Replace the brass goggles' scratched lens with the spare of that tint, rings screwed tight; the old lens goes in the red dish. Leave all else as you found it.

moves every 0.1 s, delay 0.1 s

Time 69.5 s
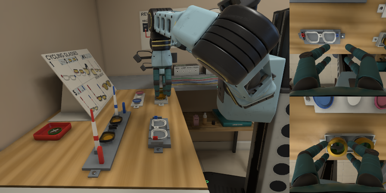C518 R515558446500600500495500600046t519469631i519531631m481532631r481468631e556502510 L512541389500600500508500600035t519526631i519474631m481474631r481526631e533504318

R501500501500433500500
R502500501500433500500
R501500501499433500500e496513503
R501501501500432500500
R501505500500431500500
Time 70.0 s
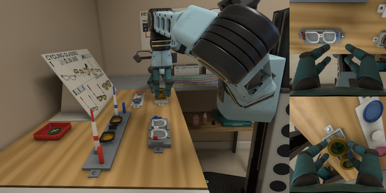C518 R515558446500600500412500548046t519469631i519531631m481532631r481468631e554508512 L512541389500600500508500600035t519526631i519474631m481474631r481526631e533504318

R501509500500434500500
R501508500500453500500
R501504501500476500500
R502501501500492500500
hold
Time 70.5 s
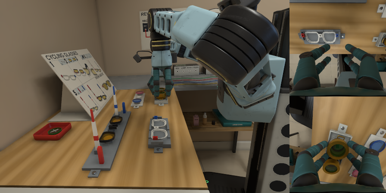C518 R515560446500600500403500477046t519469631i519531631m481532631r481468631e552514513 L512541389500600500508500600035t519526631i519474631m481474631r481526631e533504318

R501500500
Rt500505500i500495500m500495500r500505500
R501500500500501500500
R501500501500506500500t500505500r500505500
R501500501500525500500t500502500e502493499
R501500501500546500500t500506499i500489498m500489498r500510498
